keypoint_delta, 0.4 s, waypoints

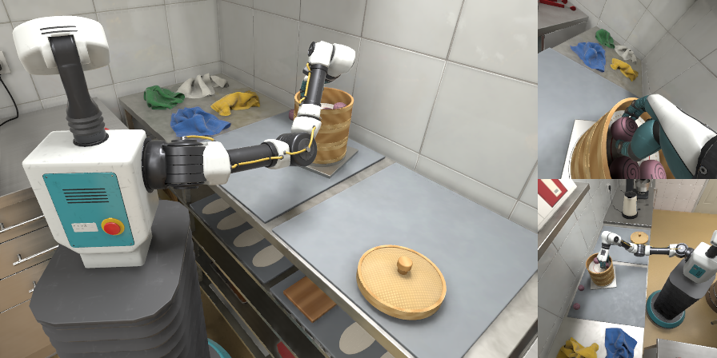R 149 517 1193, -4 100 7, -45 -8 89, 36, tips 15 21 124, 24 72 125, 6 71 125, -10 41 59, -21 41 53. Base. Camera 759, 1 58 82, 100 -1 0

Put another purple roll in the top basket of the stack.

R499526500494499513507501486t500505499i500497499m500498500r499500500l500500500 B500500500
